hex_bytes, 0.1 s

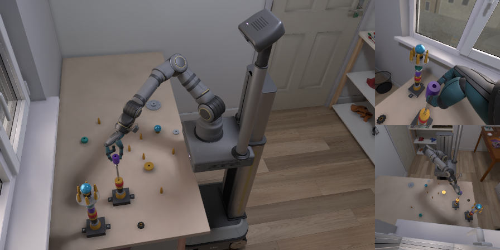R -246 1160 962, 16 87 -47, -95 0 -32, 14, tips 13 20 104, 12 55 106, 6 38 53. Base. Camera 1453, 3 70 71, 100 -5 0

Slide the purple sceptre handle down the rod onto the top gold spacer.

7DE80D83A800800800FF9800800800800800800800800800800800800
